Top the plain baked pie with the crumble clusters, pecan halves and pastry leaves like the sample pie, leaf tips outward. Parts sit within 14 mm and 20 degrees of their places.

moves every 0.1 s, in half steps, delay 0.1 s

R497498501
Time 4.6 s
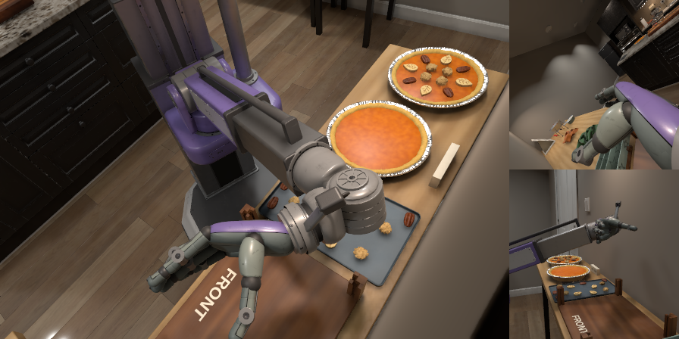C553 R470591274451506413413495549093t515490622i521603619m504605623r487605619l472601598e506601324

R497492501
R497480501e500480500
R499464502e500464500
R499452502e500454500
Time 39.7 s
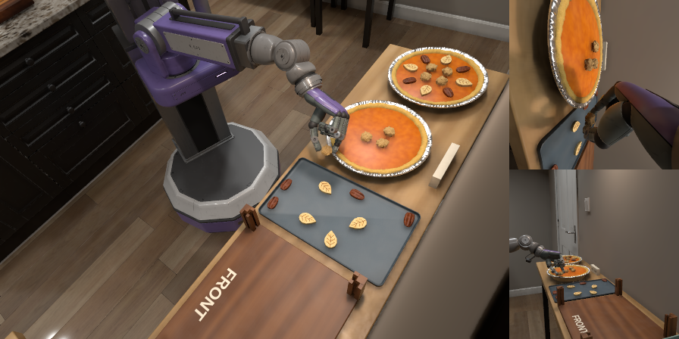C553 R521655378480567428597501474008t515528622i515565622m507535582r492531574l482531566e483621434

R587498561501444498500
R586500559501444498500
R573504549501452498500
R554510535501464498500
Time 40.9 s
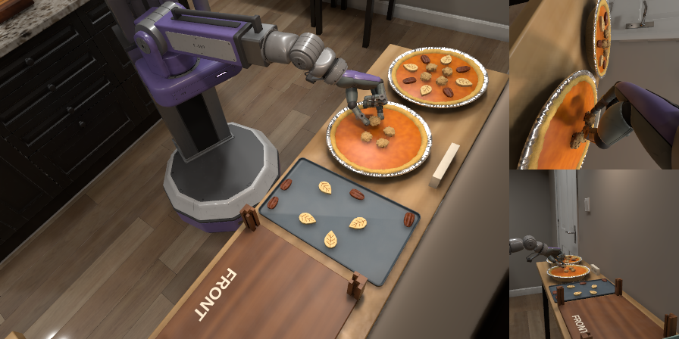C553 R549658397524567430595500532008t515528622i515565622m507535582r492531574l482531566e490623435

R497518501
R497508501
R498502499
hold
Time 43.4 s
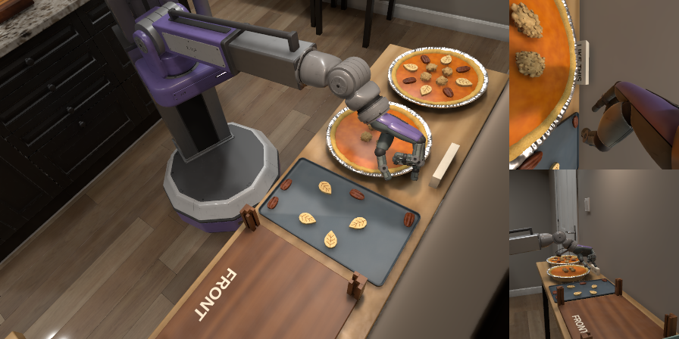C553 R554653349489573433599500484018t515522622i515574622m507537587r491531579l482533570e512617400

R502536448498516499500
R501534475498508499500
R498522492
R497506498
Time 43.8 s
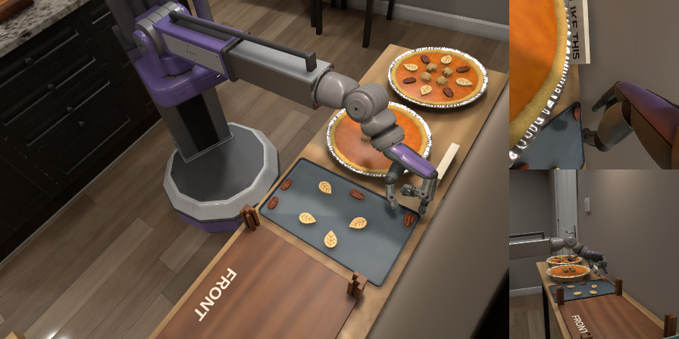C553 R555661336481573435596500472018t515522622i515574622m507537587r491531579l482533570e518623391

hold
hold
hold
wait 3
R497508501500506500500
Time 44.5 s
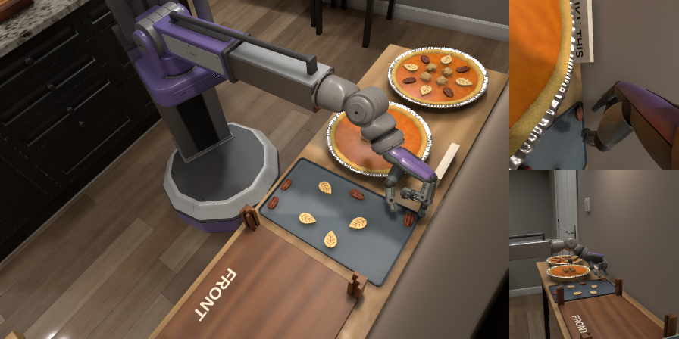C553 R555662336481573434596500472018t515522622i515574622m507537587r491531579l482533570e518624390

R496520500500510500500
R497522501
R496514502
R494506503
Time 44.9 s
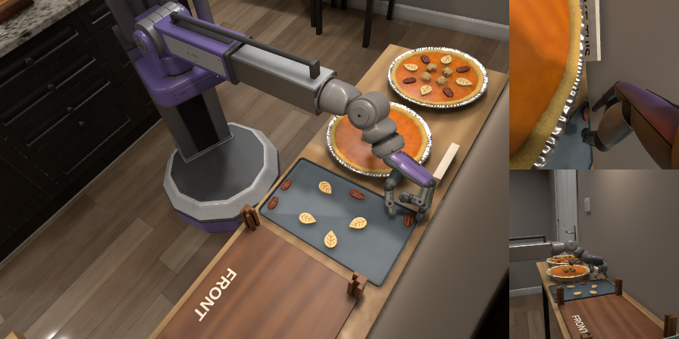C553 R554666336478573435595500468018t515522622i515574622m507537587r491531579l482533570e519627391

R491500504
R486498504
R483496506
R483496506
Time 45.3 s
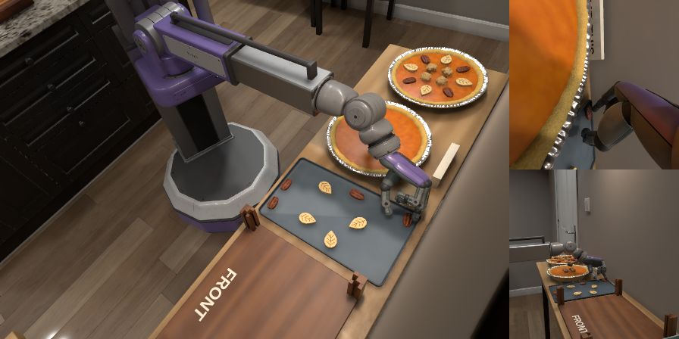C553 R552667336478573435595500468018t515522622i515574622m507537587r491531579l482533570e518628392

R485498505
R492500502
R498502499
R503506499
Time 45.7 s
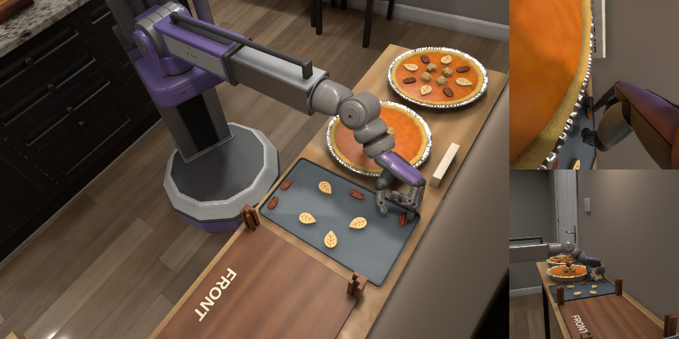C553 R551667337478573435595500468018t515522622i515574622m507537587r491531579l482533570e515628393

R503508499i500500501
R501506498
hold
Rt501500500
